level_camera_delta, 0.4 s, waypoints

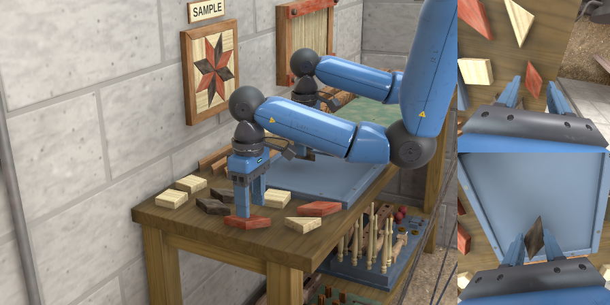R 178 513 1356, 1 100 0, -53 0 -85, 39. L 26 529 1063, 0 100 0, -53 0 -85, 54. Base. Camera 580, -1 36 93, 100 4 0

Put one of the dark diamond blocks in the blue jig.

R500506500500500501496 L500506500 B500500500
